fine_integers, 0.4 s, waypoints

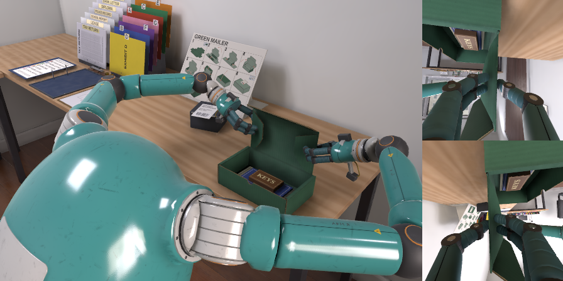R 591 -130 914, 8 90 -42, -100 9 0, 6, tips 0 -12 144, 12 10 144, -12 13 145. L 590 75 916, 11 -90 -43, 99 12 0, 11, tips 0 13 145, 12 -14 146, -12 -16 146. Base. Camera -267 -553 1487, 62 60 -51, 69 -72 0
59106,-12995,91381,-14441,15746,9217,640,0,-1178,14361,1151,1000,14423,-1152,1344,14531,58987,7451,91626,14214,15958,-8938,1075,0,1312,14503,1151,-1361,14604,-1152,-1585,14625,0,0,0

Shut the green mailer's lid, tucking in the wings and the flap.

58009,-12967,90937,-14748,14656,8004,903,0,-1322,14504,1151,1355,14589,-1151,1244,14531,57890,7351,91117,14545,14883,-7708,1247,0,1471,14488,1151,-1520,14674,-1151,-1494,14633,1,-1,0
